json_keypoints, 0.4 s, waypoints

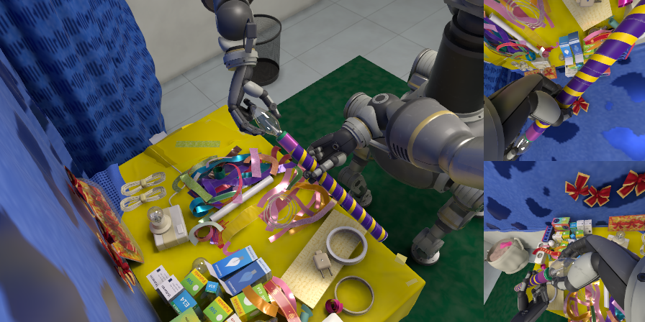R 648 -52 341, -24 79 -56, 92 0 -40, 28, tips 12 17 105, 20 58 105, 5 57 106, -8 36 47, -18 35 43. L 631 59 271, 92 26 30, -39 49 78, 0, tips 13 -32 103, 19 -45 104, 5 -41 103, -8 -37 47, -18 -35 43. Camera 950 385 879, -30 -56 -77, -80 59 -11
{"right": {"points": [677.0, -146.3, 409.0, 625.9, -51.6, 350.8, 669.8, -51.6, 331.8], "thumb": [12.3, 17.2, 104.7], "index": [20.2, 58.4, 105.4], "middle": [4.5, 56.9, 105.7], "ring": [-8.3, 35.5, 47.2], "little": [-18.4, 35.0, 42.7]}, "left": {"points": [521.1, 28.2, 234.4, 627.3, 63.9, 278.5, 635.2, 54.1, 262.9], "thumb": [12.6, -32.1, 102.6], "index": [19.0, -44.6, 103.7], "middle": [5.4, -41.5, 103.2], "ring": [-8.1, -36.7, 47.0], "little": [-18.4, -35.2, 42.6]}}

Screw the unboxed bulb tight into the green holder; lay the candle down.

{"right": {"points": [676.5, -146.0, 409.4, 641.2, -43.6, 355.1, 654.7, -58.3, 328.7], "thumb": [13.4, 31.9, 101.1], "index": [19.4, 51.4, 103.7], "middle": [4.5, 49.6, 103.3], "ring": [-8.4, 34.8, 47.9], "little": [-18.1, 35.0, 42.7]}, "left": {"points": [520.8, 28.6, 234.7, 627.1, 64.2, 278.8, 634.9, 54.5, 263.2], "thumb": [13.5, -41.6, 99.4], "index": [17.6, -37.8, 101.0], "middle": [5.0, -38.3, 101.5], "ring": [-8.2, -36.1, 47.2], "little": [-18.1, -35.1, 42.9]}}
